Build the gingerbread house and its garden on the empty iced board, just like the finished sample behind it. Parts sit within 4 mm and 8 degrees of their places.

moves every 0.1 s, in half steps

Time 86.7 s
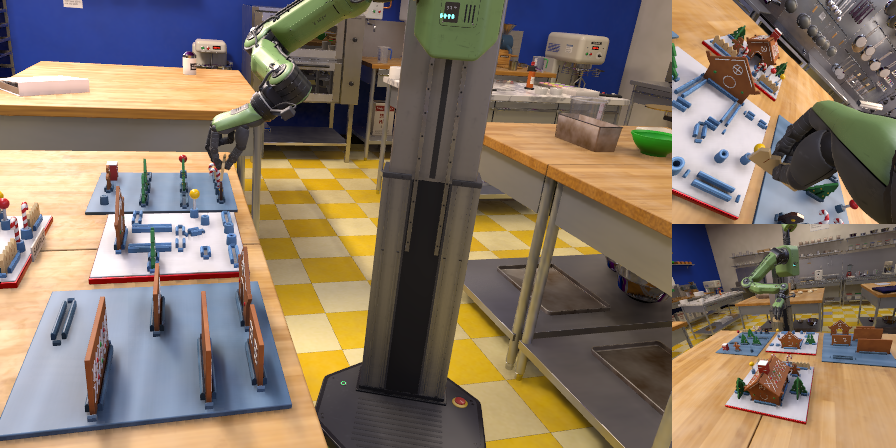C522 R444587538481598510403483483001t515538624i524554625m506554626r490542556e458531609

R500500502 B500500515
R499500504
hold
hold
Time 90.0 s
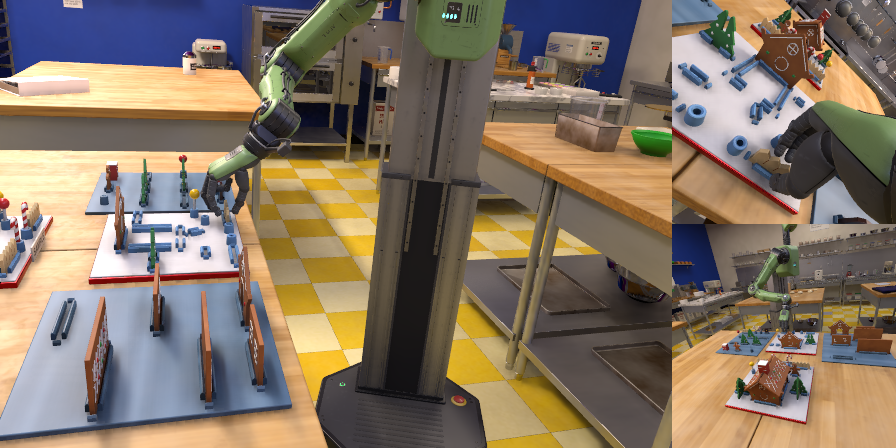C522 R447609530496600508404498473022t515528624i524565625m506566626r490540565e468544606

R499460496501500506500r500500501
R494456489500502508500
R480458468504504509500
R466460446507504507500
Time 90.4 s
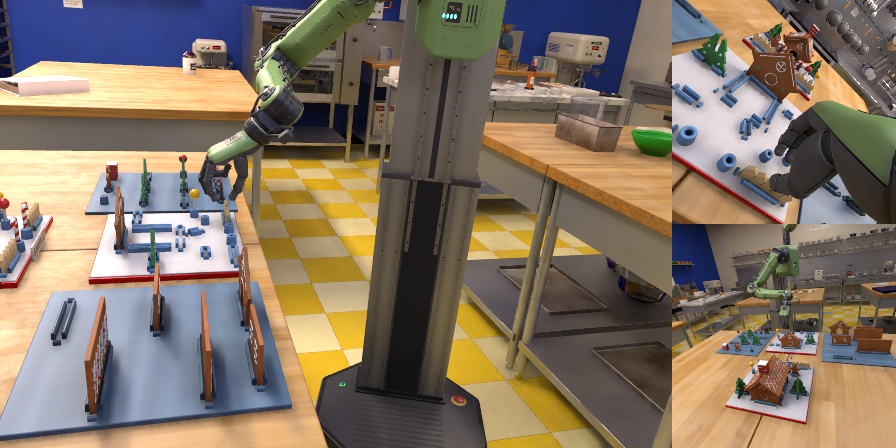C522 R445600527490599509404493474022t515528624i524565625m506566626r490540566e465542602

R456464432509506506500
R449466425509508504500
R449468427508506500500
R453470436507506497500
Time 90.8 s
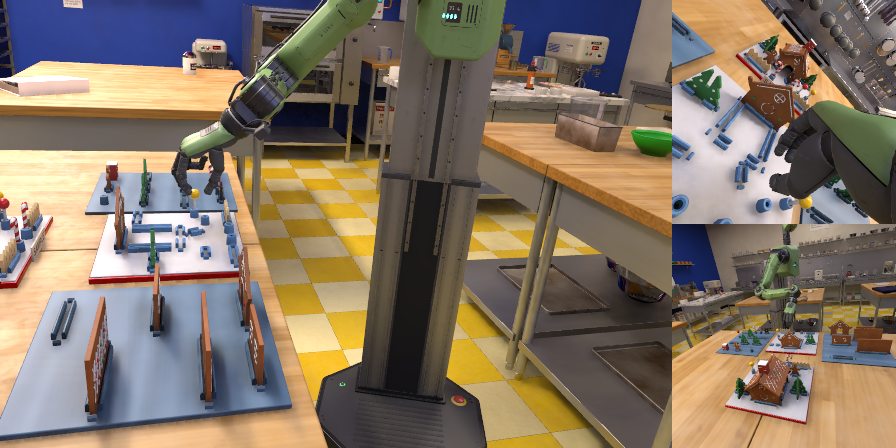C522 R435593512489598516403492478022t515528624i524565625m506566626r490540566e466548584

R465476450505504497500
R476482467502502498500
R487490485
R496496497500500500500
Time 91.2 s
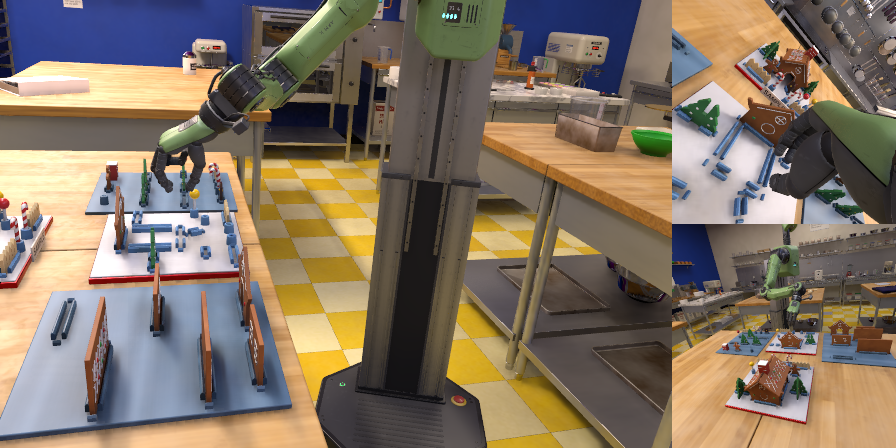C522 R429589504491598519402495480022t515528624i524565625m506566626r490540566e466548574

hold
hold
R500500500
B500500494
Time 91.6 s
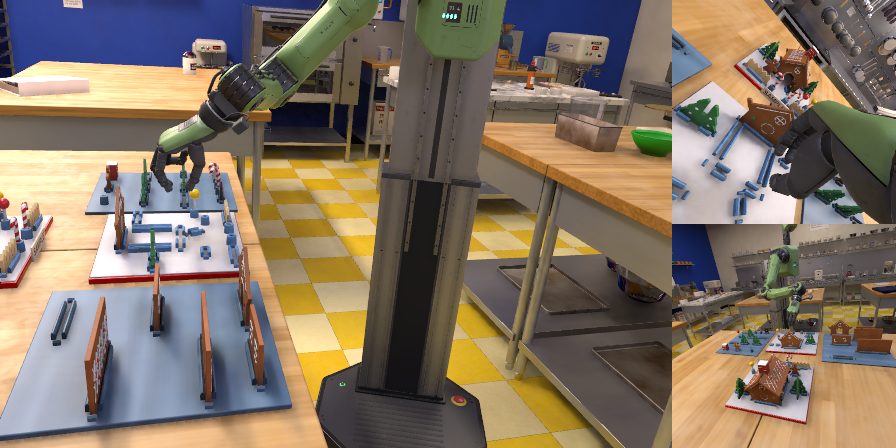C522 R429589504491598519402495480022t515528624i524565625m506566626r490540566e466548574

B500500482
R500500502 B500500467
B500500455
R499500504 B500500444
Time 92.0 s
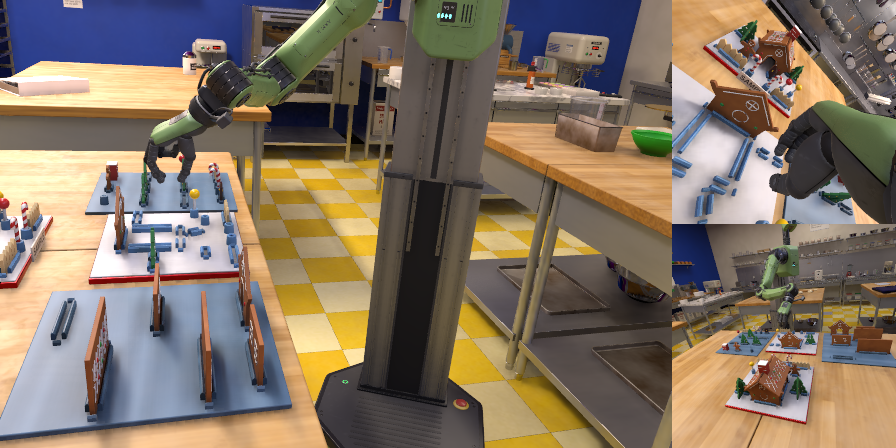C522 R420589519493598520401495491022t515528624i524565625m506566626r490540566e465548582

B500500436
B500500430
B500500426
R500500502500502500500 B500500424
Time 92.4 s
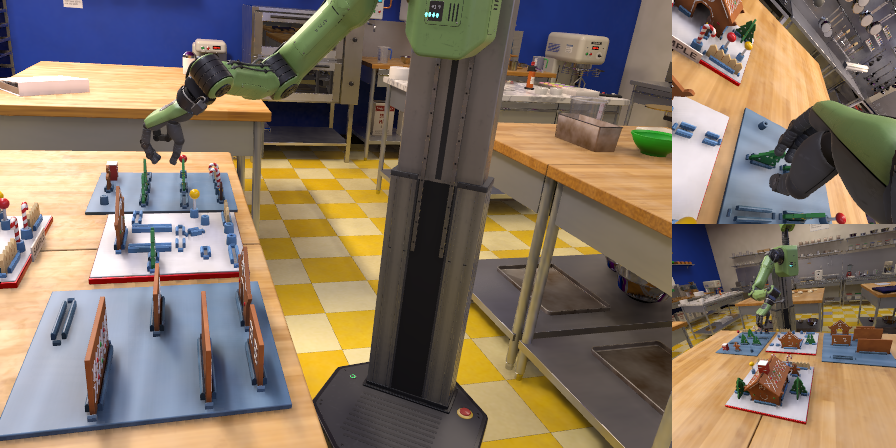C522 R409589552497598521401494512022t515528624i524565625m506566626r490540566e466548604

B500500425
R500498500500500500500 B500500427
B500500432
B500500441
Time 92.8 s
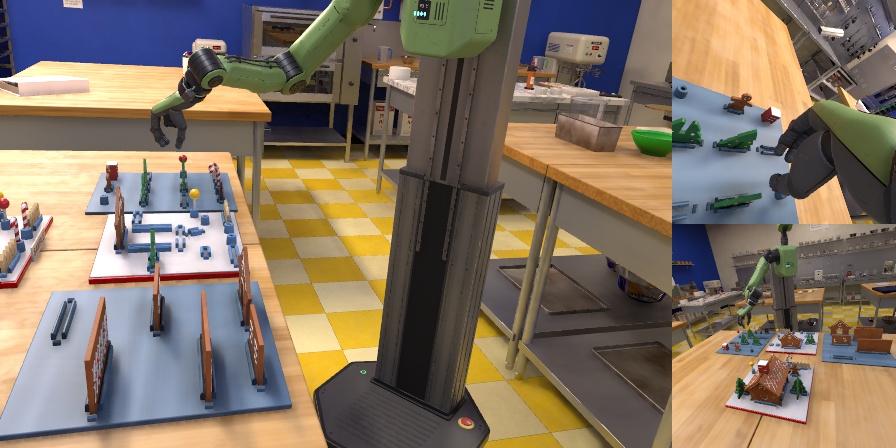C522 R404589587502598522406495533022t515528624i524565625m506566626r490540566e471548625

B500500451
R500500498 B500500462
B500500474
R500500498 B500500487
